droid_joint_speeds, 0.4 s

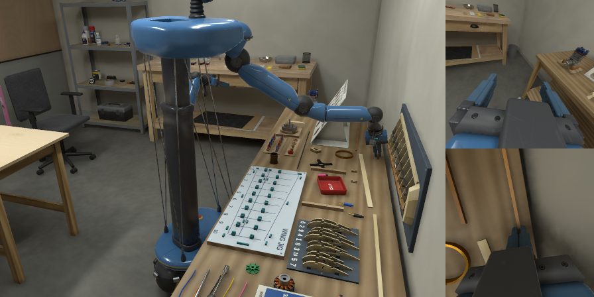R joints 51 50 40 13 -76 -82, 546 -706 18, 33 -6 -94, 47 -86 21, 6. L joints 33 -15 144 34 -66 -28, 467 330 205, 94 0 -34, 0 -100 0, 94. Torso joints 626. Base. Camera -1072 -1409 752, 61 69 -40, 74 -67 -2

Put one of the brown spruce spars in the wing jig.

[0.05, -0.16, 0.75, 0.02, -0.57, 0.06, 1.00, 0.01, 0.00, 0.00, 0.01, 0.00, -0.01, 0.00, 0.000, 0.000, 0.000, 0.000]
